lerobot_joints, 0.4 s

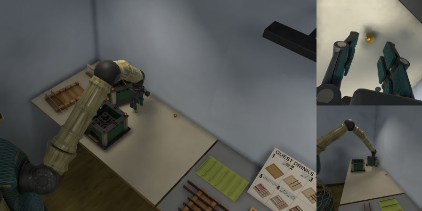R joints 138 27 -15 88 -13 -45 -69, 744 -598 856, 0 0 -100, 75 -66 0, 45. Torso joints 535. Base. Camera -675 -595 2332, 69 -7 -72, -2 -100 8
{"j1.pos": 137.9, "j2.pos": 26.8, "j3.pos": -14.7, "j4.pos": 87.6, "j5.pos": -12.8, "j6.pos": -45.4, "j7.pos": -68.6, "grip.pos": 40, "t1.pos": 535.2, "forward.pos": 0.0, "left.pos": 0.0, "turn_left.pos": 0.0}

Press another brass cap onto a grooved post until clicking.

{"j1.pos": 134.2, "j2.pos": 28.0, "j3.pos": -13.4, "j4.pos": 87.6, "j5.pos": -12.9, "j6.pos": -41.7, "j7.pos": -68.6, "grip.pos": 40, "t1.pos": 535.3, "forward.pos": 0.0, "left.pos": -0.1, "turn_left.pos": 0.0}
